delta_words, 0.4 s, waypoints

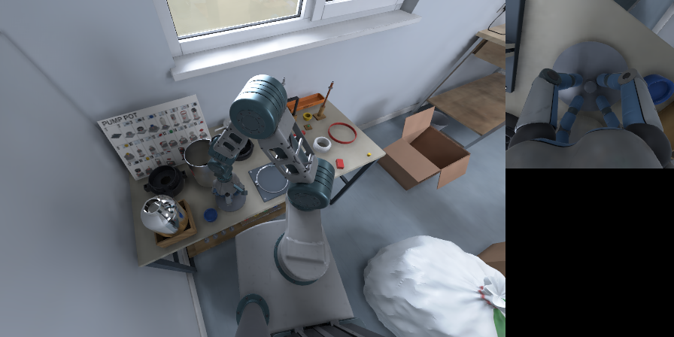R -109 758 347, 0 100 0, -99 0 -14, 42, tips 0 -30 157, 30 0 157, 0 31 158, -30 0 157. Base. Camera 784, 0 84 54, 100 0 0

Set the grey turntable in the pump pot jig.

R down 1 tipaway 0 close 22t500512500i488500500m500488500r512500500
